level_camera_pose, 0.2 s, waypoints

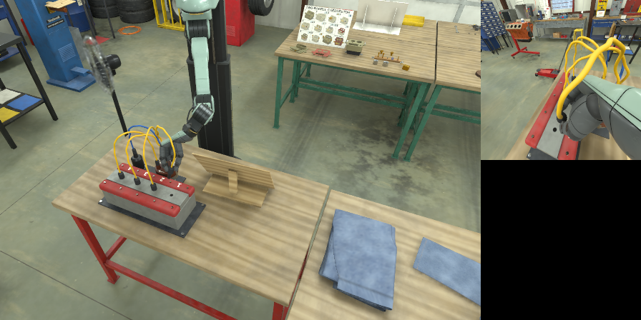R -306 928 972, -9 80 -60, -93 14 34, 3, tips 2 40 145, 24 69 149, 8 55 75, -14 52 67. Base. Camera 1186, -1 67 74, 100 2 0
R423732493491580440407514534003t500500500i500500500m500500500r500500500 B500500500

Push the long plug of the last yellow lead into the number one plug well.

R423738488490580440407514534000t519531490i504470485 B500500499
